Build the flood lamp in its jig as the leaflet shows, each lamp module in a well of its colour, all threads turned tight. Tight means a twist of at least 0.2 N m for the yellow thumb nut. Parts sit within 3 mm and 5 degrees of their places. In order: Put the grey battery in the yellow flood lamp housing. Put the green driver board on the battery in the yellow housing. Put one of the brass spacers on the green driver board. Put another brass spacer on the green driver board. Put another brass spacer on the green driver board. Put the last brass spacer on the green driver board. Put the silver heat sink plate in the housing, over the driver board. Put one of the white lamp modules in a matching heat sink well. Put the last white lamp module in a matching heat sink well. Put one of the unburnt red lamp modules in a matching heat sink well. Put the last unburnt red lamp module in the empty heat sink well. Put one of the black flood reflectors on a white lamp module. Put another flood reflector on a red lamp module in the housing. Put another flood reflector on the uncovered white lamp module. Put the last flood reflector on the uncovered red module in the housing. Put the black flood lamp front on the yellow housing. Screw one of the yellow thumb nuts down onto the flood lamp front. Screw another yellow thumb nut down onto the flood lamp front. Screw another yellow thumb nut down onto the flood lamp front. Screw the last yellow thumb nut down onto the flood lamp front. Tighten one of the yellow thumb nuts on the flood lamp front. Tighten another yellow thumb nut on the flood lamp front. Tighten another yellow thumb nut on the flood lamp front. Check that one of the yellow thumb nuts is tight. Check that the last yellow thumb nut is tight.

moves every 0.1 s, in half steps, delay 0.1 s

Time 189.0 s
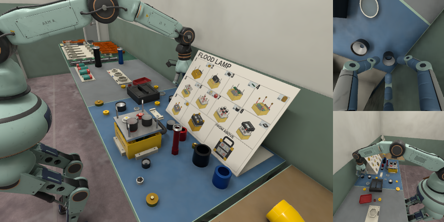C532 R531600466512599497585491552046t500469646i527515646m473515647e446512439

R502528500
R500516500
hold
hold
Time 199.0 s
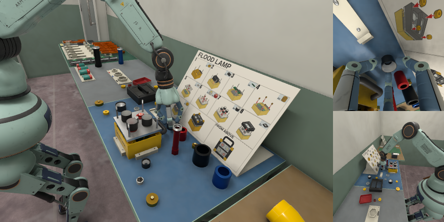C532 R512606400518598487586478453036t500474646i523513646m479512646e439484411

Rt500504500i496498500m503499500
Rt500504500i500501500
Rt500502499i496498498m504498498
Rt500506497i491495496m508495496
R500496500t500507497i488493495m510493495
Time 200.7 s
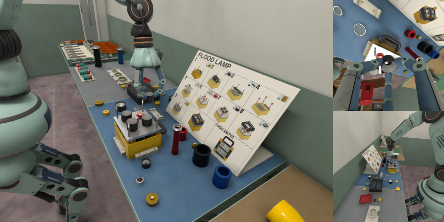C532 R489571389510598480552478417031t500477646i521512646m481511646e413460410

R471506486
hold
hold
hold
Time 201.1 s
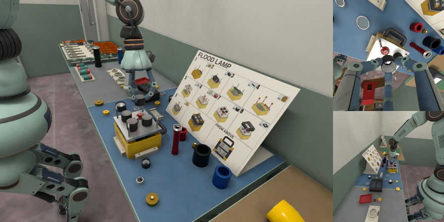C532 R483572386509598480551478417031t500477646i521512646m481511646e409457409

hold
hold
hold
R500522500504500500500
R502542498508500501500
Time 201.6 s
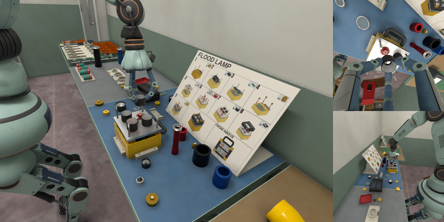C532 R483572387509598481551479417031t500477646i521512646m481511646e409458409

R502544498
R502534498504500500500
R498524500
R498518500
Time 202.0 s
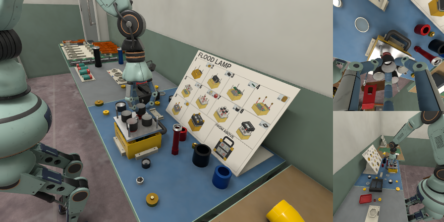C532 R484581386509598485551483416031t500477646i521512646m481511646e414461408

R500516500
R502514500
R500508500
hold
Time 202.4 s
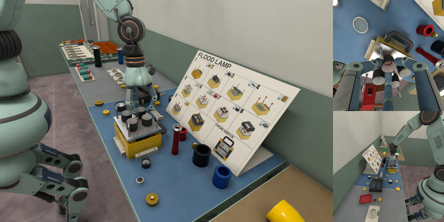C532 R484584386509598485551483416031t500477646i521512646m481511646e416462407

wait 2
R500500500t500506498i491495497m508496497
R500498500t500502499i497498499m503499499
Rt500499500i501501500m499501500
R500494500t500497500i503502500m497501500
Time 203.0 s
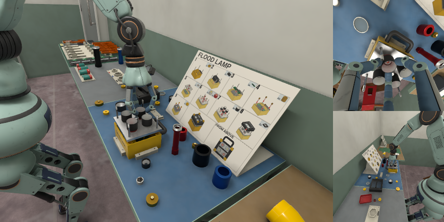C532 R483584386509598485551483416032t500476646i522512646m480511646e416462407

R500478504m498501500
R501462512500496502500
R499464536500474506500t500499500m498501500
R495476565501452510500t500499500m498502500
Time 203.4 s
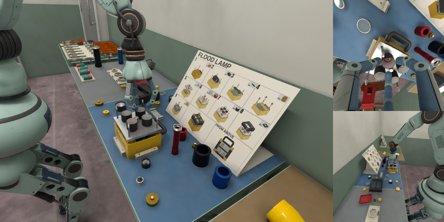C532 R483579388508599485555483418037t500473646i524513646m478512646e414460408

R493482593501440510500t500499500m498502500
R492482615503434512500t500499500
R491484625503430512500
R491488627503428512500
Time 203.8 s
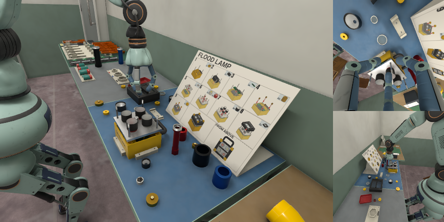C532 R482574410506599489587489452040t500472646i524514646m476514646e410458414

R491496627505426510500m499500500
R489506629507424510500
R491522627507426510500i500501500
R493538623507428508500
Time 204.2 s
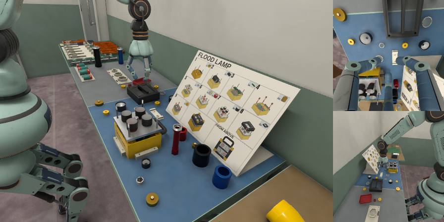C532 R480574438503600494600497506040t500472646i524514646m476514646e410460422

R494552611506434506500
R493556595506442506500
R495552567506458504500
R497542540504476502500
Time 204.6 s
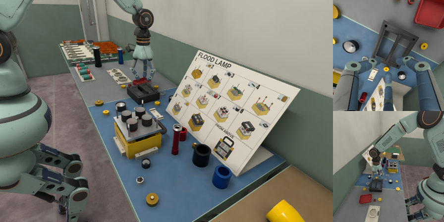C532 R479585461500600498586501550041t500472646i524514646m475514646e416467432

R499524516502490500500
hold
hold
hold
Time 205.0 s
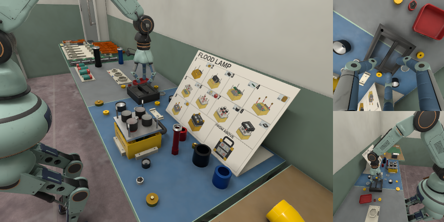C532 R479589465500600499582500557041t500472646i524514646m475514646e419470435

R500500500
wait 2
R498524500t500504500i496497500m503498500
R496546500502500500500
R498548500t500504500
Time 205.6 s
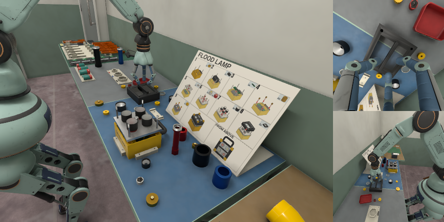C532 R478593465500600500583500556038t500474646i523513646m476513646e420471436

R500540500t500504500i496498500m503498500
R500522500m503498500
R500506500m503498500
R500500500t500502499i496498498m503498499
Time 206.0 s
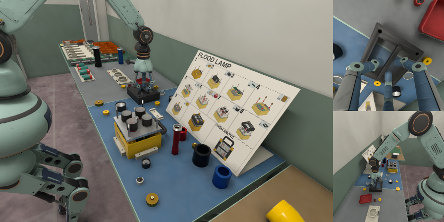C532 R478600465500600500583500556028t500479646i519511646m480511646e423475437

Rt500500501i500499500m501500500
Rt500503499i496498498m503499499
Rt500503501i498499501m503499501
Rt500504500i497499501
Rt500503501i498499501m502499501
Rt500505500i497498500m504498500
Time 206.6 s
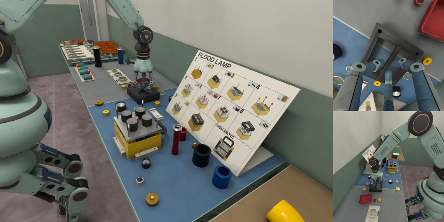C532 R478600465500600500583500556021t500482646i515509646m484510646e423475437

Rt500505500i496497500m504497500
Rt500501500i496497500m504497500
Ri501500500m504497500
Rm505497499
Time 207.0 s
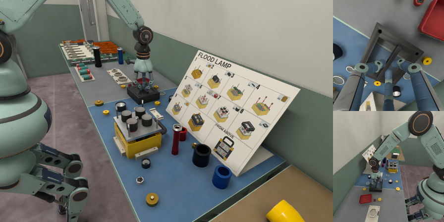C532 R478600465500600500583500556015t500484647i513508647m487508647e423475437

Ri501500499m505497499
Rm506496499
hold
Rm505496499
Rm506495499
Rt500504498i498499499m504496497
Rt500507497i494496497m508494495
Rt500509496i492495496m510493493
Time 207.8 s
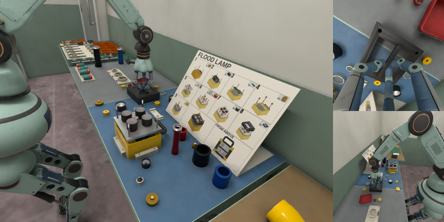C532 R478599465500600500582499557013t500483647i513508646m491506648e423475437

Rm509493494
Ri496497498m507493495
Rm505493496
hold
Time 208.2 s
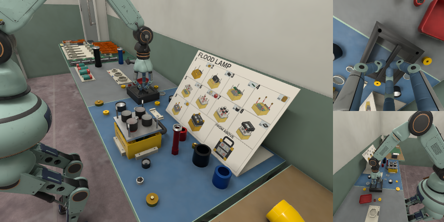C532 R478600465500600500583500556008t500485647i509507645m495506646e423475437

R500496500t500509496i496495498m506491495
R500478498t500513494i492493495m510489492
R499458492m511488491
R500440470500502500500t500514493i492493494
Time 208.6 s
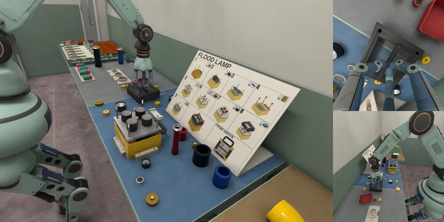C532 R478597464500600501583499556007t500485647i509506645m495506646e422474437

R500428448498502502500m510488492
R501416430498502502500
R502410420498502502500
R500412414498502504500
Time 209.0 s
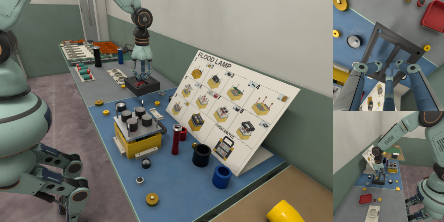C532 R478580452500600500583500555006t500485647i508506644m495506646e415465429

R501414408498504504500i494493496m509487492
R503424400496504502500
R502438390496502502500
R501464384498502502500
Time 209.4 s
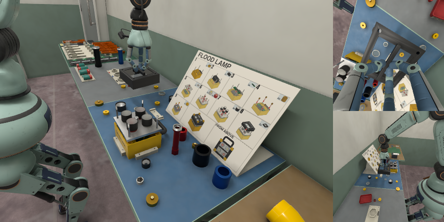C532 R478563431498600499585503553006t500485647i508506644m495506646e406457419

R501486380498502502500
R502500386496502502500m508486492
R502506394
R501508402
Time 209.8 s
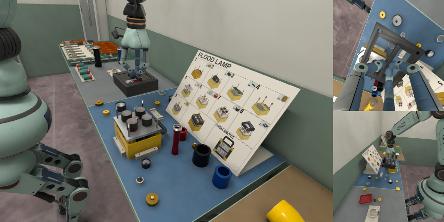C532 R478560406496600498585504552006t500485647i508505644m495505646e404455412

R501506410
R501506428
R500504446i495493497m507486493
R500502472
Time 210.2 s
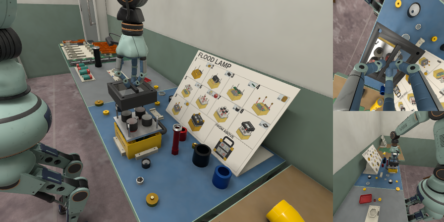C532 R478561388496600498585504552006t500485647i508505644m495505646e406456407

R501500492
hold
hold
hold
Rt500515492i496493496
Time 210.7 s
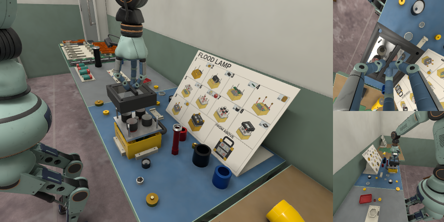C532 R478561385496600497585505552006t500485647i508505645m495505646e407456405

hold
hold
R513502481502502502500
R525508462502502504500
R527522460502500504500
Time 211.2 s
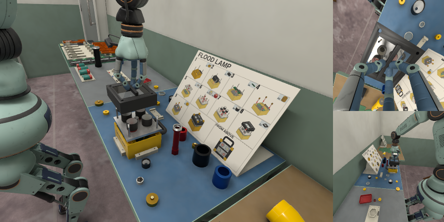C532 R479561384496600498586505551006t500484647i508505644m495505646e408457405

R520534470502500502500i497493497
R509544485
R502548496
R500538500
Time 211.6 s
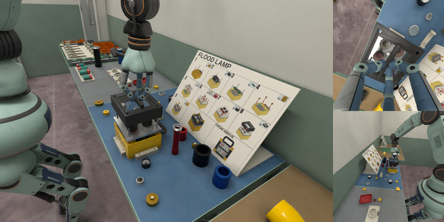C532 R483568377493600500586506551006t500484647i508505644m495505646e416462401

R500526500
R500516500
R498512502
hold
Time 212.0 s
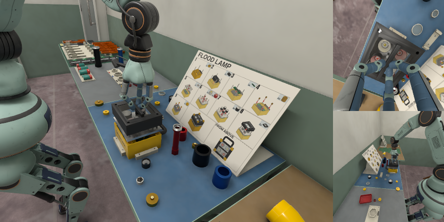C532 R483575377494600500586506551006t500484647i508505644m495505646e419464400

R500502500
hold
Rt499516492i498493497
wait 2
R500508500
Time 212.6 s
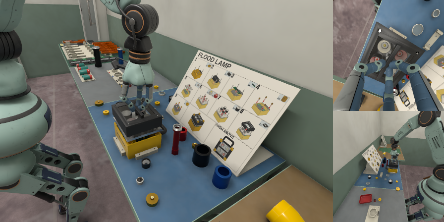C532 R483576377494600500586506551006t500484647i509505644m495505646e419464400

R500514500
R500514500
R500512500
hold
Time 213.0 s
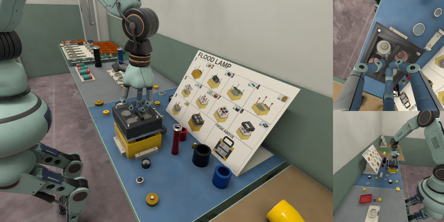C532 R483578377494600500586506551006t500484647i509505644m495505646e420465400

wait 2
Rt500508496i499496499m504494497
Rt500501500i499500500m501500500
R500500500t500498500i502501500m498501500
R500498500t500496500i504502500m496502500
Rt500490499i511505500m485507499
